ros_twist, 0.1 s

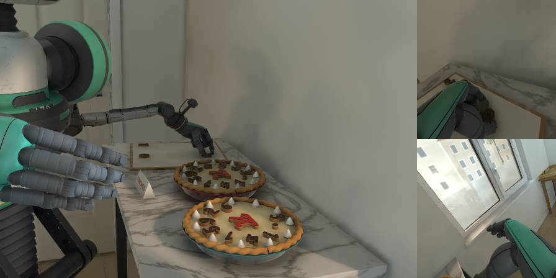R 420 -284 327, 35 85 -39, 93 -35 7, 96, tips 15 -12 123, 21 106 124, 4 106 125, -13 107 122, -28 104 102. L 199 710 23, 53 -8 -84, -15 -99 0, 18, tips 15 -24 124, 15 -70 125, 6 -43 74, -10 -41 66, -22 -39 59. Base. Camera 704 -653 473, -34 90 -27, 93 36 3

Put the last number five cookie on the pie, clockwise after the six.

right_twist: {linear: {x: 0.000, y: 0.000, z: 0.000}, angular: {x: 0.00, y: 0.00, z: 0.00}}
right_gripper: {position: 0.096}
right_thumb: {thumb_x: 0.000, thumb_y: 0.000, thumb_z: 0.000}
right_index: {index_x: 0.000, index_y: 0.000, index_z: 0.000}
right_middle: {middle_x: 0.000, middle_y: 0.000, middle_z: 0.000}
right_ring: {ring_x: 0.000, ring_y: 0.000, ring_z: 0.000}
right_little: {little_x: 0.000, little_y: 0.000, little_z: 0.000}
left_twist: {linear: {x: 0.000, y: 0.000, z: 0.000}, angular: {x: 0.00, y: 0.00, z: 0.00}}
left_gripper: {position: 0.011}
left_thumb: {thumb_x: 0.000, thumb_y: 0.000, thumb_z: 0.000}
left_index: {index_x: 0.000, index_y: 0.000, index_z: 0.000}
left_middle: {middle_x: 0.000, middle_y: 0.000, middle_z: 0.000}
left_ring: {ring_x: 0.000, ring_y: 0.000, ring_z: 0.000}
left_little: {little_x: 0.000, little_y: 0.000, little_z: 0.000}
cmd_vel: {linear: {x: 0.000, y: 0.000}, angular: {z: 0.00}}
